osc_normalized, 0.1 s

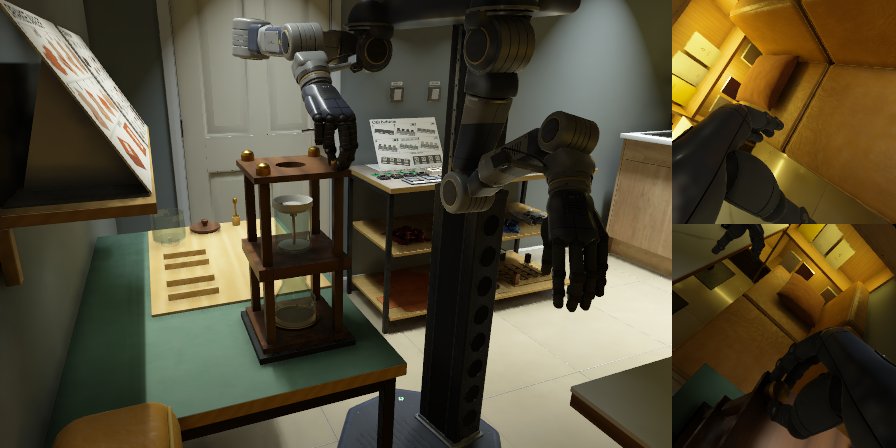R 389 128 383, 0 -1 -100, 6 100 -1, 17, tips 14 30 124, 24 62 125, 6 62 125, -10 41 58, -21 40 53. L 223 481 237, 0 0 -100, -70 -72 0, 96, tips 15 12 123, 21 -106 124, 4 -106 125, -13 -107 122, -28 -104 102. Base. Camera 853 857 547, -51 -80 -32, -85 53 0

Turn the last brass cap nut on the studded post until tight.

[-0.001, 0.000, 0.002, -0.002, -0.003, -0.218, 0.97, 0.000, 0.000, 0.000, 0.000, 0.000, 0.000, 0.000, 0.000, 0.000, -0.006, 0.005, -0.008, -0.002, 0.005, -0.011, 0.000, 0.000, 0.000, 0.000, 0.000, 0.000, -1.00, 0.000, 0.000, 0.000, 0.000, 0.000, 0.000, 0.000, 0.000, 0.000, 0.000, 0.000, 0.000, 0.000, 0.000, 0.000, 0.000, 0.000, 0.000]
